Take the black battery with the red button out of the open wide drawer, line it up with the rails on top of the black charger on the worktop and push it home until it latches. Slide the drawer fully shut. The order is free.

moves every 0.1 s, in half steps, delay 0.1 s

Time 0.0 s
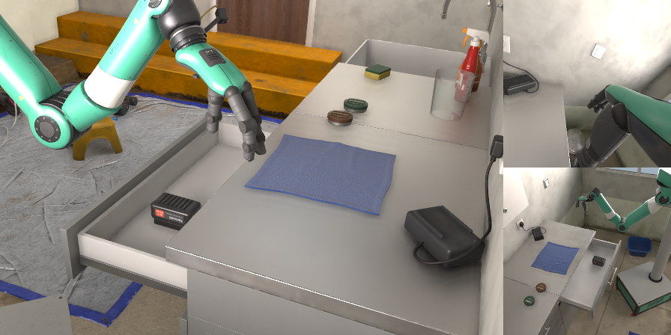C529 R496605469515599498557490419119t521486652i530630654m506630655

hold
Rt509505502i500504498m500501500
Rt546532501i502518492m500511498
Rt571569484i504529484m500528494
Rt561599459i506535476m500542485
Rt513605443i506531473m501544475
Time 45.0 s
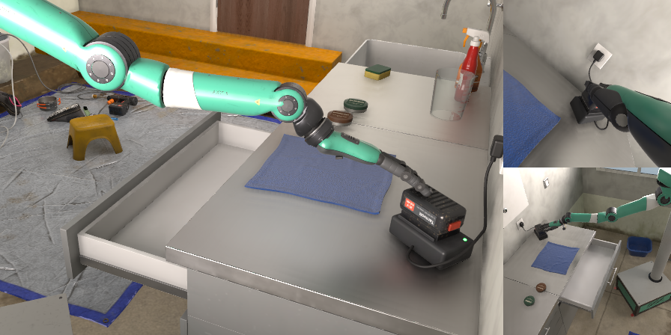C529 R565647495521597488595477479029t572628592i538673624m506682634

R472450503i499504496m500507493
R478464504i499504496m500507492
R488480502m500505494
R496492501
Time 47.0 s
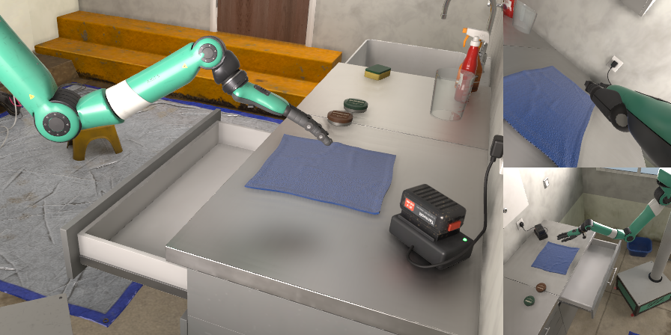C529 R514644542512599492597487478035t572628592i537677619m506689626

R423512578
R423512578501500506500
R426514580503500507500
R426514580503500507500
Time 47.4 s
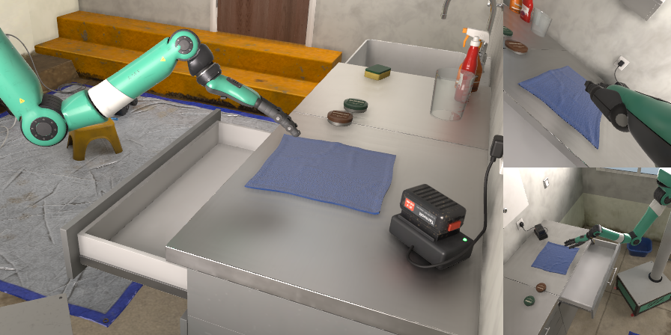C529 R497647560509599494597490478035t572628592i537677619m506689626

R426516580
R428518581501500506500
R428520581501500506500
R430520581503500506500
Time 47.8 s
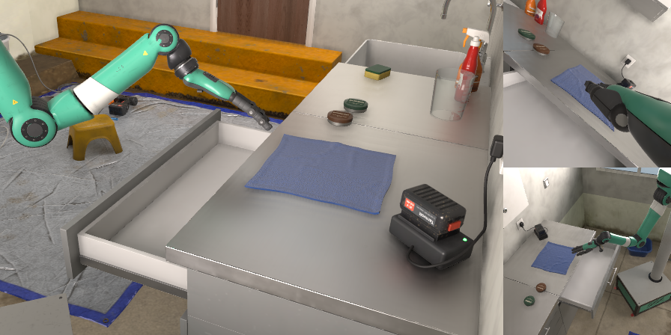C529 R481650578506600495597493478035t572628592i537677619m506689626

R430520581503500506500
R430522583503500506500
R430522583503500506500
R430522581
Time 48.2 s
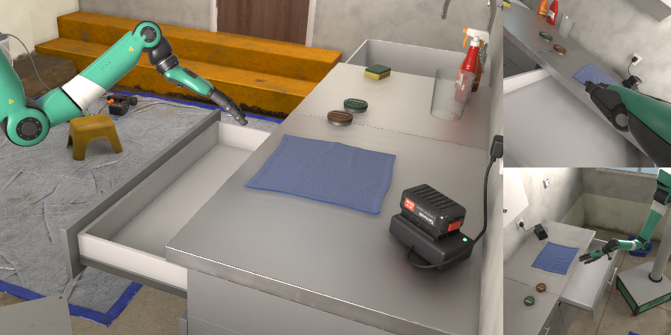C529 R465655596503600497597496477035t572628592i537677619m506689626

R432522580501500506500
R432522580503500506500
R432520580503498506500
R430520579
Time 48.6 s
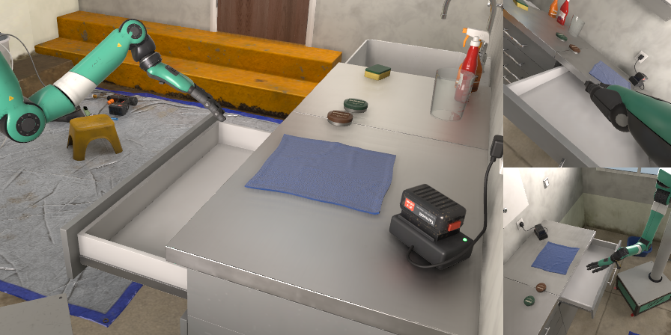C529 R450660614501600498597499477035t572628592i537677619m506689626

R430520581503500504500
R430522581503500506500
R429524575503500506500
R426528569503500506500
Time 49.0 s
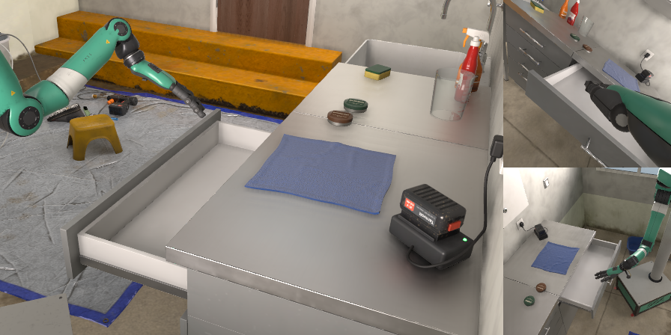C529 R432666634498600499597502477035t572628592i537677619m506689626

R420534560
R418544549503500504500
R433566533
R459586518
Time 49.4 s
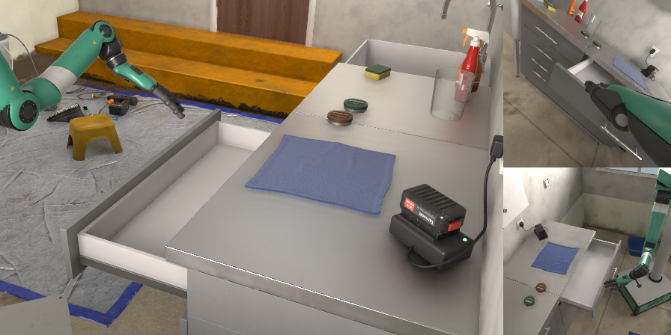C529 R415676646496600500597504477035t572628592i537677619m506689626

R487596505
R511592496
R526564489
R528530488
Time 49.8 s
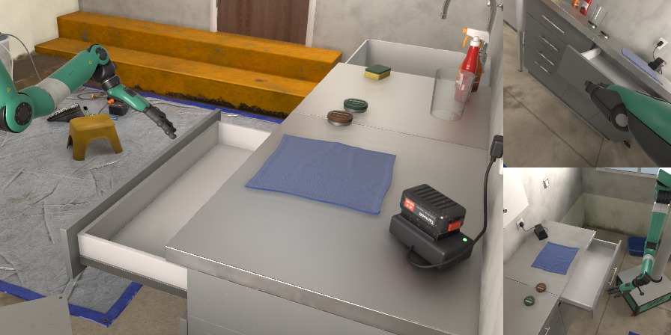C529 R415694646495600500597505477035t572628592i537677619m506689626

R521510492
hold
hold
hold
